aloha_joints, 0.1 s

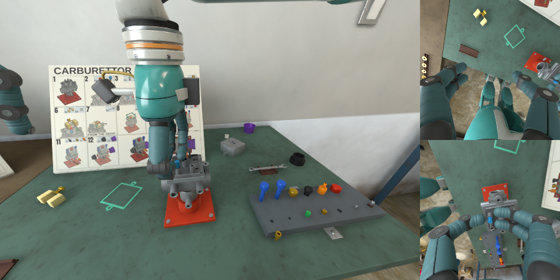R joints 91 31 -75 101 -95 87 -84, 387 18 134, 0 1 -100, 99 -13 0, 14, tips 0 -16 129, 12 14 130, -12 15 131. L joints 89 79 -71 125 -80 86 -4, 370 235 220, 1 0 -100, 34 -94 0, 80, tips 0 49 146, 12 -48 146, -12 -48 146. Torso joints 480. Base. Head -9 29. Camera 198 -14 282, 87 -13 -48, -15 -99 0
[1.560, 1.382, -1.243, 2.181, -1.405, 1.493, -0.076, 0.63, 0.000, 0.049, 0.146, 0.012, -0.048, 0.146, -0.012, -0.048, 0.146, 1.581, 0.537, -1.315, 1.768, -1.655, 1.511, -1.461, 0.11, 0.000, -0.016, 0.129, 0.012, 0.014, 0.130, -0.012, 0.015, 0.131, 0.480, 0.000, 0.000, 0.000, -0.150, 0.500]

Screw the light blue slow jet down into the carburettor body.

[1.560, 1.382, -1.243, 2.181, -1.405, 1.493, -0.076, 0.64, 0.000, 0.049, 0.146, 0.012, -0.048, 0.146, -0.012, -0.048, 0.146, 1.592, 0.541, -1.328, 1.777, -1.644, 1.499, -1.972, 0.11, 0.000, -0.017, 0.130, 0.012, 0.014, 0.130, -0.012, 0.015, 0.131, 0.480, 0.000, 0.000, 0.000, -0.147, 0.499]
